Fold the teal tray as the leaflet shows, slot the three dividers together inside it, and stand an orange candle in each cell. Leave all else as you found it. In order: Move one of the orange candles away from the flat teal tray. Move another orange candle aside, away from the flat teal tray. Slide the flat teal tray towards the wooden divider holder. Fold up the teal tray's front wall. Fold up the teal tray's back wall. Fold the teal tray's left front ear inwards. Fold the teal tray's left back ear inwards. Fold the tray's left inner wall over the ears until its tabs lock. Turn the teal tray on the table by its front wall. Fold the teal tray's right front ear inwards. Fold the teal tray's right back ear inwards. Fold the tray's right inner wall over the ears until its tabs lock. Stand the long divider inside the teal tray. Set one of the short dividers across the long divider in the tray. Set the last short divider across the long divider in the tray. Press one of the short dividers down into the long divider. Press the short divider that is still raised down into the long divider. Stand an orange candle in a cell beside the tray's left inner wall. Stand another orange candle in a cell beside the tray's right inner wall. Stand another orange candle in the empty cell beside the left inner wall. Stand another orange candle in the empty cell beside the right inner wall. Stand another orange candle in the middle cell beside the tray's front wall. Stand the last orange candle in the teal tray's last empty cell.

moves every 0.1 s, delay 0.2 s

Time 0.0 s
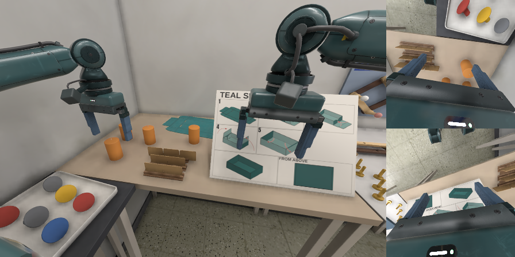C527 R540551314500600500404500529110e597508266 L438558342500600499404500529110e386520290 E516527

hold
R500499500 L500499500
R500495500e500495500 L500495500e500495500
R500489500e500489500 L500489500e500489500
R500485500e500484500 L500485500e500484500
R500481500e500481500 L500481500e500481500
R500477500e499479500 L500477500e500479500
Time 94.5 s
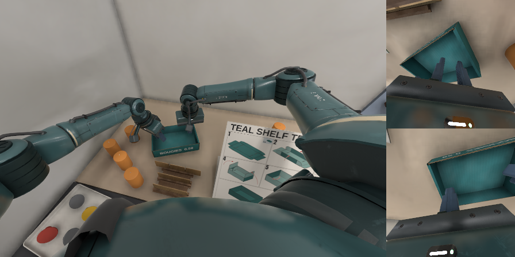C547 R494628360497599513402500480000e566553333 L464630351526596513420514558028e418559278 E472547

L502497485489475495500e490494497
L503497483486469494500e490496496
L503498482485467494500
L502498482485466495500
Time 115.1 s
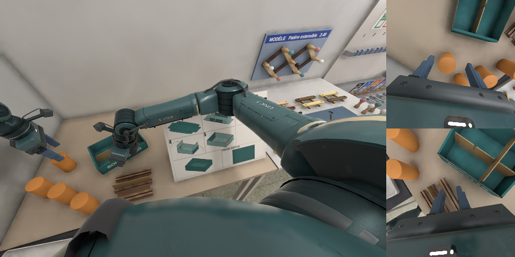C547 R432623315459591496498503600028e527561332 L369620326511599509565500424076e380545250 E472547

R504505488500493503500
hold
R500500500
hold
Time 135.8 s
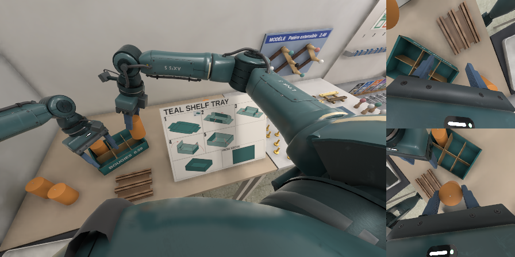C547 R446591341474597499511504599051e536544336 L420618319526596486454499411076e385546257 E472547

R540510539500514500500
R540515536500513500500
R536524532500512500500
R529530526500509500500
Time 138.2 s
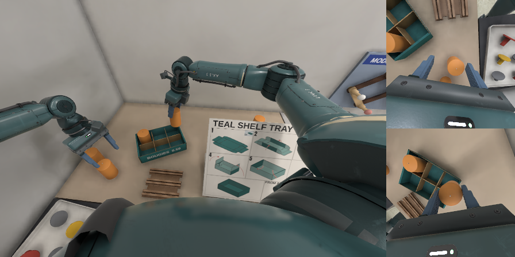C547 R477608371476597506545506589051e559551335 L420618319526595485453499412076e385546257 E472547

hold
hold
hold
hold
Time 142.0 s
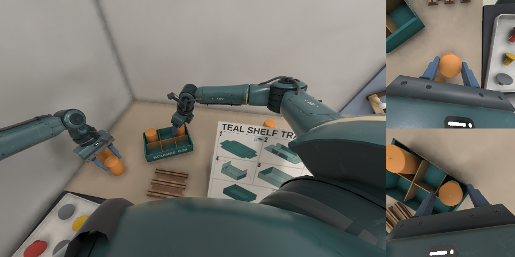C547 R480628367474596514548500588076e564560332 L421630318526596486451500413051e387552258 E472547

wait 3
R500489500 L500489500
R501478499 L501479500
R501473499 L501476501
R502476499 L502480501
R510485501 L508484506
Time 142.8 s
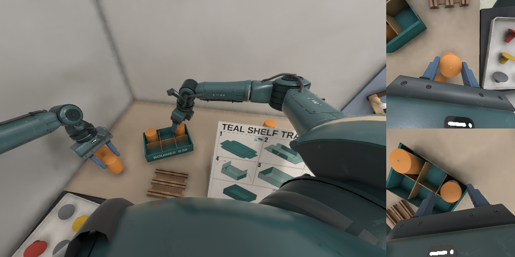C547 R481622366474596514548500588076e565558333 L421624318525596486451500413051e386550257 E472547

R521494501500500499500 L517486511
R537498502499500498500 L528484518
R550499502499500498500 L536481524e524490524
R557500502499500498500 L540480526
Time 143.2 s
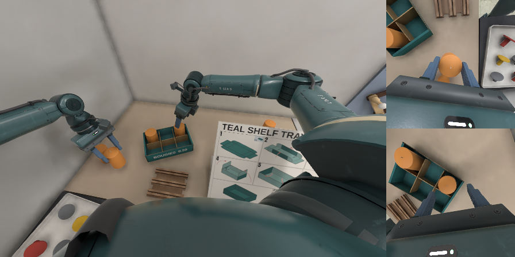C547 R487617367475596514548500588076e570555332 L426617322526596485451500413051e388547259 E472547

R558501502498500498500 L541482525
R558501502498500497500 L542489523
R558501502498500497500 L540497521
R559500502499500497500 L531504516500499499500
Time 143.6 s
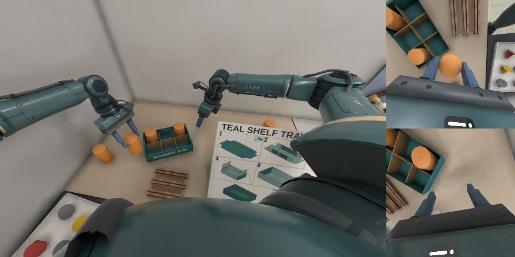C547 R512617368478597512548500588076e587552325 L444610333525596485451500413051e400544271 E472547

R559500503499500497500 L519506511
R558501502498500498500 L509504505
R558501502498500498500
R559500502499500497500
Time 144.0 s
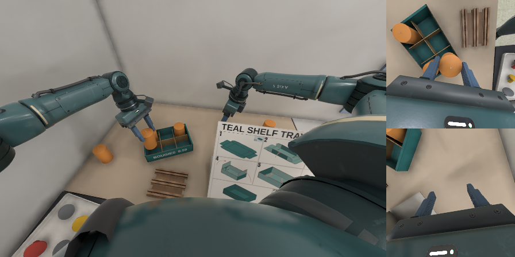C547 R538617369482598510548500588076e601549314 L456611339526595485452500412051e413546278 E472547

R559500503499500497500
R558500503498500497500
R558501502
R557501502499500498500
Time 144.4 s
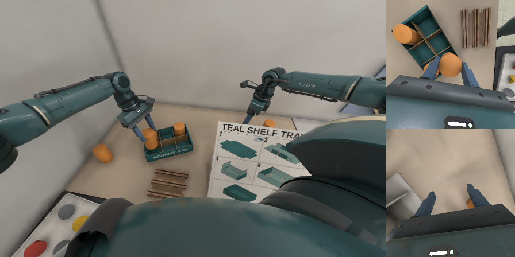C547 R564617370485599508548500588076e610545304 L456611339526595486452500412051e414547278 E472547

R554502502499500497500
R541503502
R528504501499500498500
R514503500
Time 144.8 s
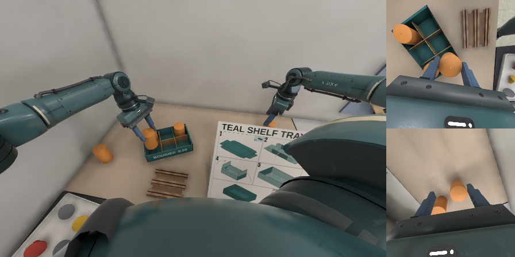C547 R588618370489599506548500588076e614542298 L456611339526595486452500412051e413547278 E472547

hold
hold
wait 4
R500508502 L501510501e504502502
R500516503 L501520502
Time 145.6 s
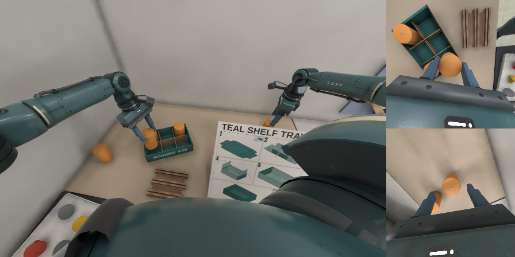C547 R593619371490599506548500588076e615542297 L456611339526595486452500412051e414547278 E472547

R501521502 L501527502
R500521501 L500530501
R500516500 L500527500
R500511500 L500522500
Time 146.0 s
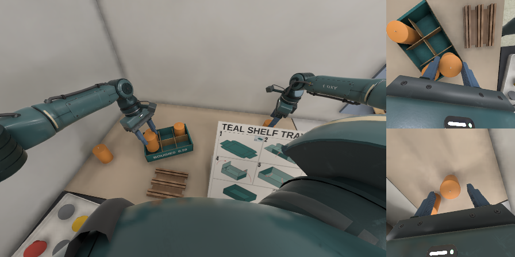C547 R593625371490599505548500588076e613543299 L457619340526595486452500412051e416550278 E472547

L500517500
R500502500 L500512500
L500507500
hold
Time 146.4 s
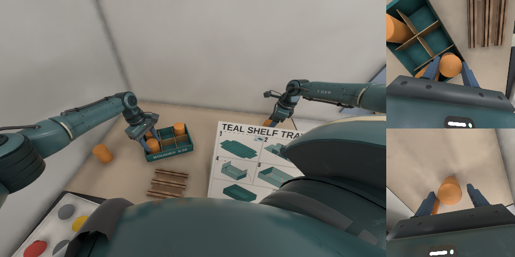C547 R593630371490599505548500588076e612545301 L457629340526595486452500412051e419556279 E472547

R500500501
hold
hold
hold
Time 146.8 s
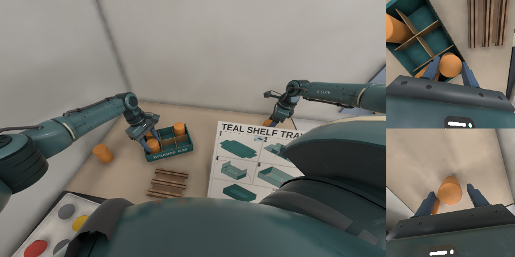C546 R593630372490599506548500588076e612545301 L457629340526596486452500412051e419557279 E472547

R499500502
hold
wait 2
R500501501500500500470 L499505500500501500525
L499503500
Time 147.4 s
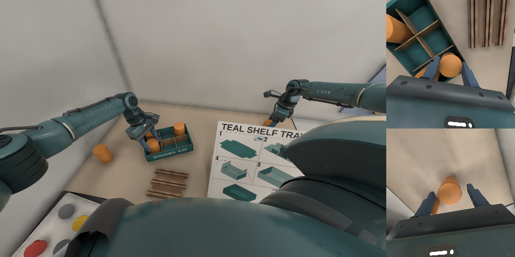C546 R593630372490599506548500588076e612545301 L457629340526596486452500412051e419557279 E472547

L500502500
hold
hold
hold
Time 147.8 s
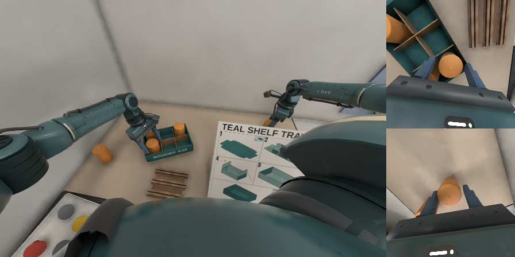C547 R593630372490599506548500588054e612545301 L457630340526596485451500413075e420557279 E472547

hold
R500499501500500500492
hold
hold
R500500500
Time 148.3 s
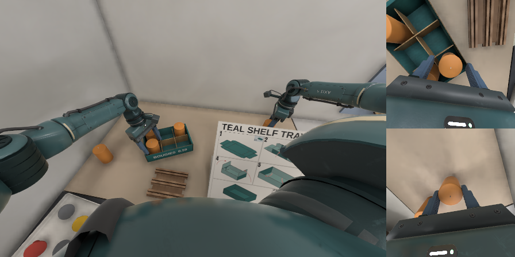C547 R593630372490599506548500588051e612545301 L457630340526596486451500413076e419557279 E472547

hold
hold
R500500499
R500499498
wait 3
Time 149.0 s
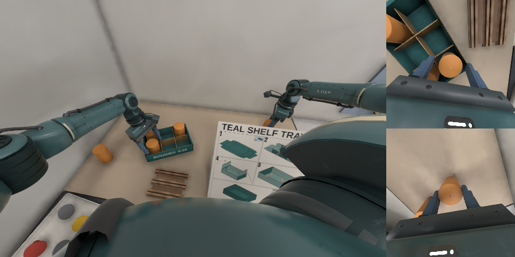C547 R593630371490599506548500588051e612544301 L457630340526596486451500413076e419557279 E472547

R500488500 L500490499
R500477500 L500480499
R499476499 L500475500e493483499
R496482499 L499476500
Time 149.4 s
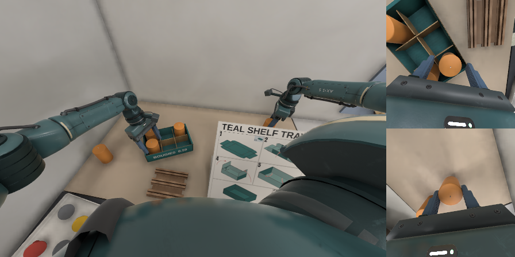C547 R593627371490599506548500588051e613544300 L457627339526596486451500413076e418556278 E472547

R486489498 L493484499500501500500
R473493495 L485493498501504501500
R459493491 L470498497503508502500
R449493489 L457500496504512503500
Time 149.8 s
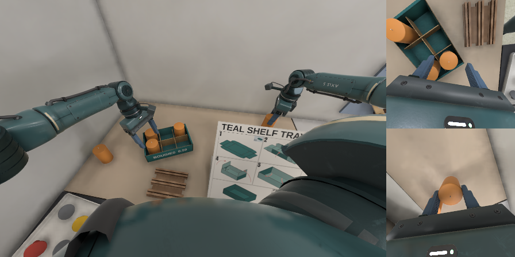C547 R589620371490599506548500588051e614542298 L455619339525596486450500413076e415550278 E472547

R445493489 L450501494504514503500
R445494489 L447501494504515504500e478495489
R445494489e490504517 L445501494504515505500e479493489
R445494489 L445501494503515504500e482495488
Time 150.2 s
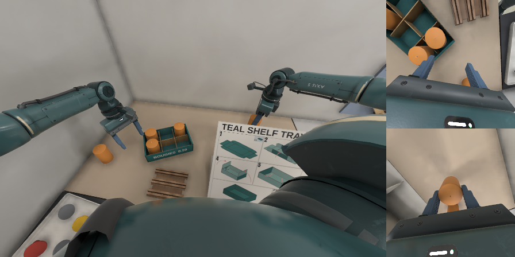C547 R567617366490599506548500588051e613543300 L436619337519597487435503424076e407549274 E472547

R445493489 L446501494503515504500
R446495488 L450502494502514504500
R445494489 L463504496502510503500
R445494489500500501500 L476506497501507502500
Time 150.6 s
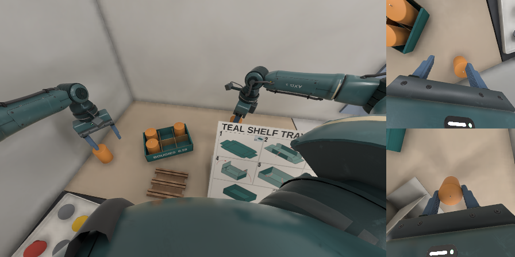C547 R543614361490599506548500588051e606545309 L412619335510599489419502441076e398547269 E472547

R445494489 L488504499
R446493489 L497501500500501501500
R446493489e461503525
R445494489e457502524
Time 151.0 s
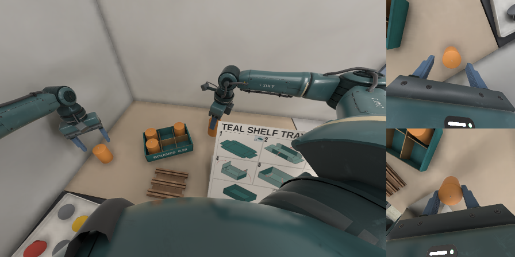C547 R519611356490599506548500588051e595549320 L403620334507599490414500449076e396548267 E472547

R447495490e458503520
R451496490
R462498492
R475501494
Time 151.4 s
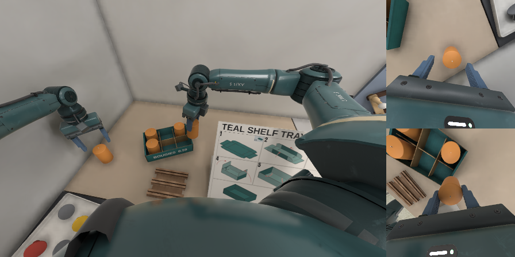C547 R495609352490599506548500588051e577551330 L403621334506599490414500449076e396548267 E472547

R488501497
hold
hold
hold
